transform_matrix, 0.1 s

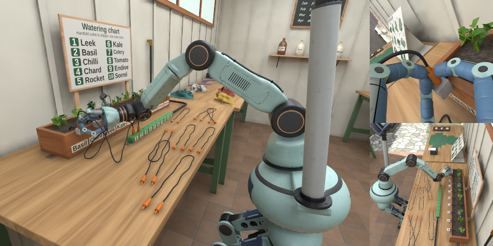R 678 250 129, 57 82 -9, 39 -37 -85, 10, tips 0 -14 132, 14 5 133, -9 -4 132. Base. Camera 60 762 418, 33 -88 -35, -93 -37 6
matrix: 0.725 0.388 0.569 0.678 -0.445 -0.367 0.817 0.250 0.526 -0.845 -0.093 0.129; gripper: 0.010; thumb: 0.000 -0.014 0.132; index: 0.014 0.005 0.133; middle: -0.009 -0.004 0.132
base: 0.000 0.000 0.000

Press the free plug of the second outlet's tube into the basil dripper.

matrix: 0.728 0.383 0.569 0.678 -0.445 -0.368 0.816 0.250 0.522 -0.847 -0.097 0.130; gripper: 0.017; thumb: 0.000 -0.019 0.132; index: 0.018 0.008 0.133; middle: -0.013 -0.001 0.132
